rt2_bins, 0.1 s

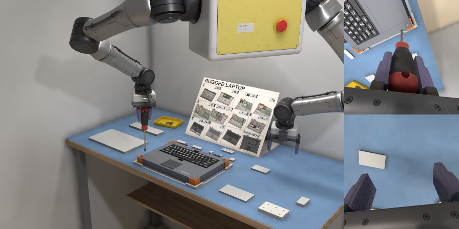R 171 -282 119, 14 -11 -98, -62 -79 0, 94. L 461 206 213, 0 1 -100, 11 99 1, 31. Base. Camera -1162 608 829, 89 -29 -34, -31 -95 -1

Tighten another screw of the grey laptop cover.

0 128 128 128 128 128 128 0 132 121 128 128 127 173 195 128 128 128
